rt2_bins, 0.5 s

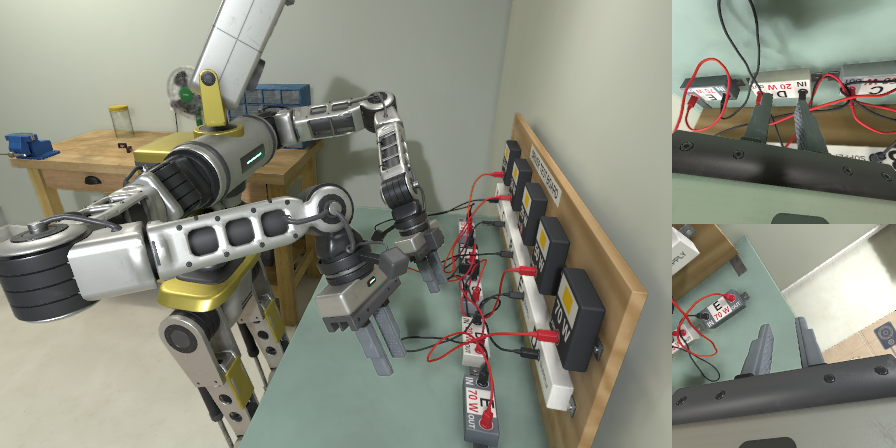R 452 -380 1083, 44 -17 -88, -36 -93 0, 27. L 512 -37 976, 44 -20 -87, 41 91 0, 27. Base. Camera 491 -785 1474, -22 87 -44, 97 24 -3

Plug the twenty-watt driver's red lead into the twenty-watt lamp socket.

0 128 128 128 128 128 128 193 92 193 140 158 194 137 193 128 128 128
